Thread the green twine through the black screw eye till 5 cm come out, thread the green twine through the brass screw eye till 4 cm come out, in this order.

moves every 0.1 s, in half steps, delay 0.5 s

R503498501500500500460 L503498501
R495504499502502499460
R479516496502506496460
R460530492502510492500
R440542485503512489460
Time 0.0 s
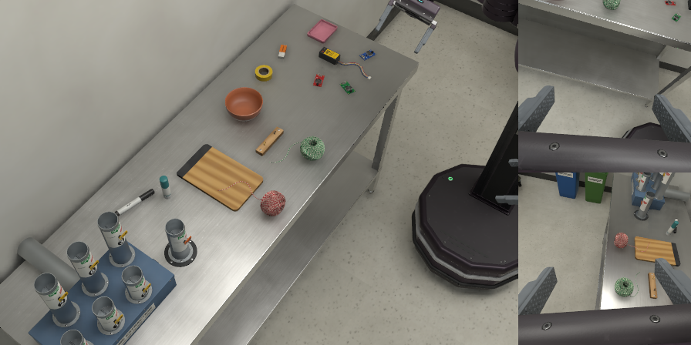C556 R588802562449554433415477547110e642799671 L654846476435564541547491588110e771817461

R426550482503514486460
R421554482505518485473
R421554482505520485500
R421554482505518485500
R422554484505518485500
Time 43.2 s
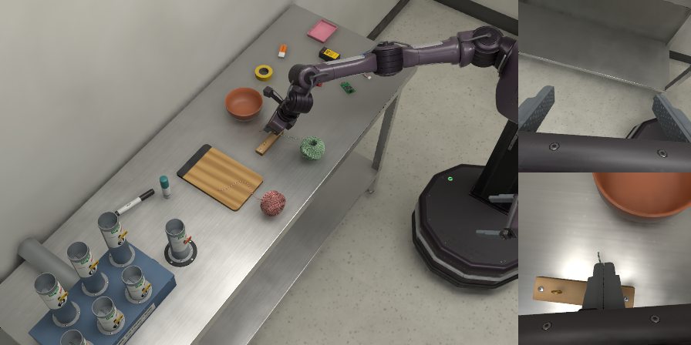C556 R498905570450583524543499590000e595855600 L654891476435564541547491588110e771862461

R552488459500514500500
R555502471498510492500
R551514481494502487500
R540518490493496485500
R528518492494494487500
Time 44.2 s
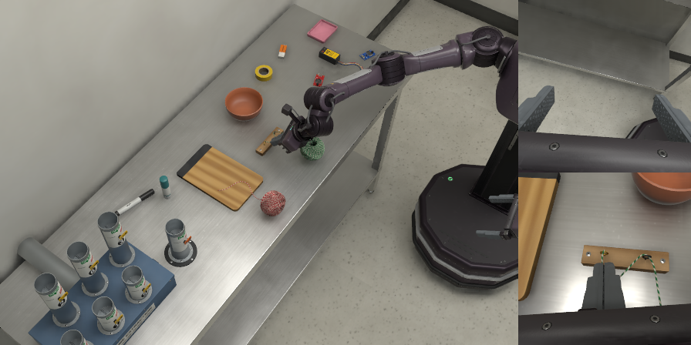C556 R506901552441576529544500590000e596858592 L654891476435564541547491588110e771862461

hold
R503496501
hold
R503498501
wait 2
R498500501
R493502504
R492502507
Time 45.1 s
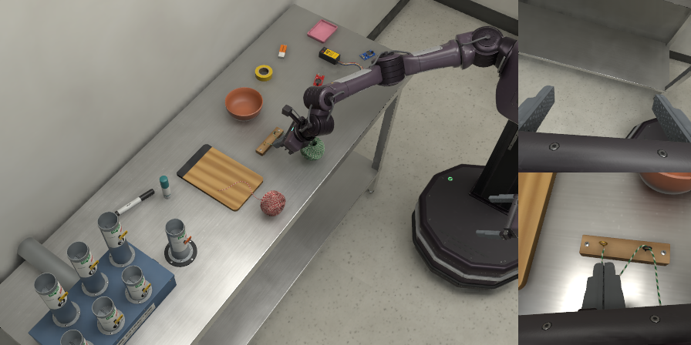C556 R507902552443578526542500591000e596859592 L654891476435564541547491588110e771862461

R494500509
R494498509501500502500
R494498509502500503500
R489498509501500506500
R485498509501502506500
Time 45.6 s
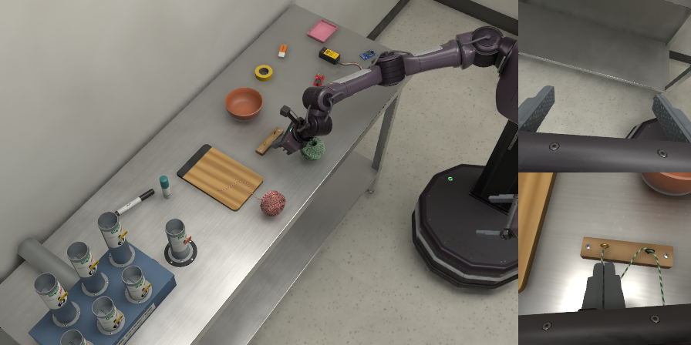C556 R505903552443578526542500591000e596858592 L654891476435564541547491588110e771862461

R482498509504502507500
R484496508504502507524
hold
hold
R504498502
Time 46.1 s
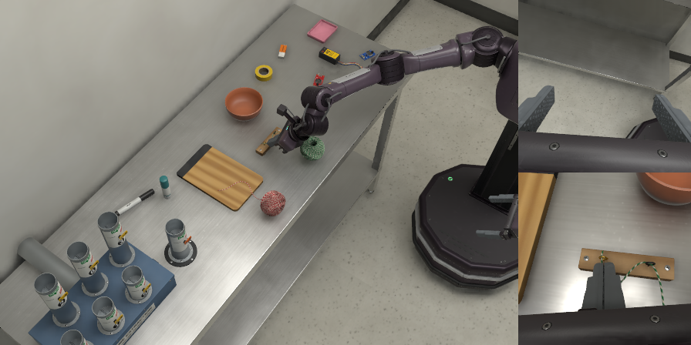C556 R501904555441576528543500590000e596858593 L654891476435564541547491588110e771862461

hold
hold
R503496501498500501508
R498490504
R494484509497498499500
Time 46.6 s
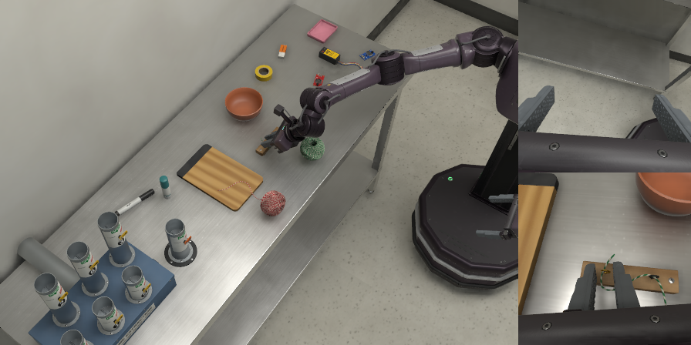C556 R498903555439573530544499590024e596858592 L654891476435564541547491588110e771862461

R494488509491492496500
R494494509483486491500
R492496510479482492500
R492496510479482492500
R495498508484486493500
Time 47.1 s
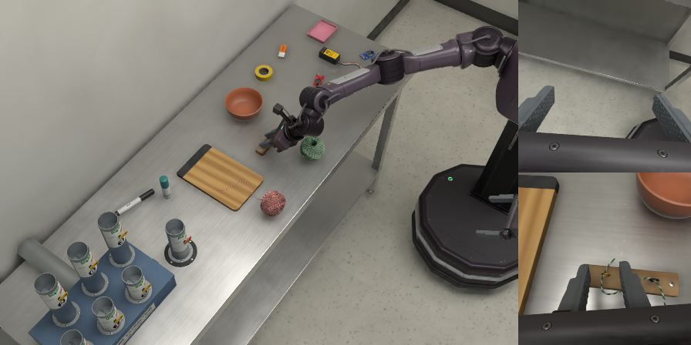C556 R497902556439574529543501590032e595857593 L654891476435564541547491588110e771862461

R498496504490492495500
R501496502495496499500
hold
hold
hold
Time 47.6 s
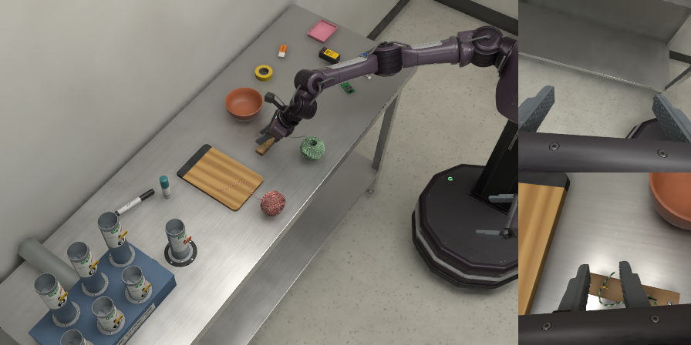C556 R494902558442581507530513594032e595856601 L654890477435564541547491588110e771862461

R503500501501504502497
R504504500502510503496
R504506500502518508500
R505508501503522510500
R505510501503524510500
R504508502503522510500
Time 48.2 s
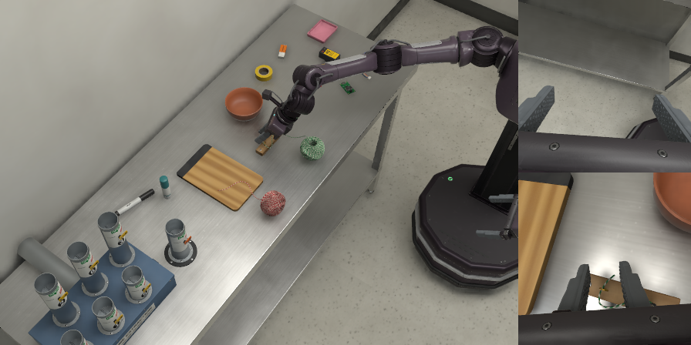C556 R494902559442582504529515594032e595856601 L654891476435564541547491588110e771862461

R504504502505516509500
R504502502503512505500
hold
hold
hold
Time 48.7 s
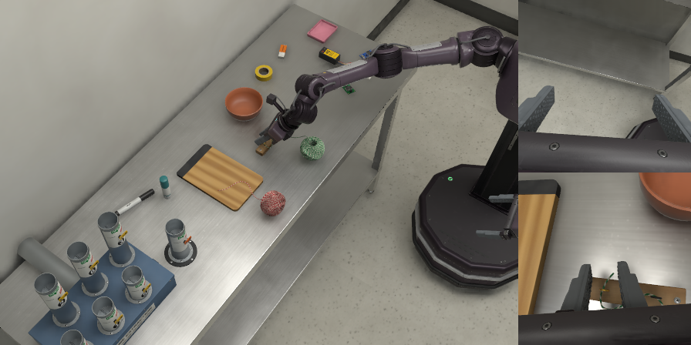C556 R494904558439577517545516588028e595858598 L654891476435564541547491588110e771862461

R504496500501500502497
R504496500501500502496
R504498500500500500500
R504498502
R504496502500500500497
